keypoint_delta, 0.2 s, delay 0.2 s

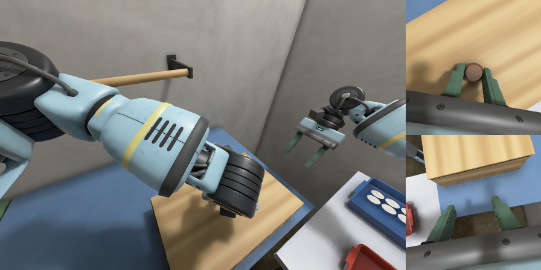R 321 340 316, -47 84 -27, -50 -1 86, 60. L 66 372 192, 9 92 37, 98 -1 -22, 29. Base. Head 0 38. Camera 482, 0 61 79, 100 0 0

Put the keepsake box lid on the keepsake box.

R500500500 L497504497472500506529500493 B500500500 E500500
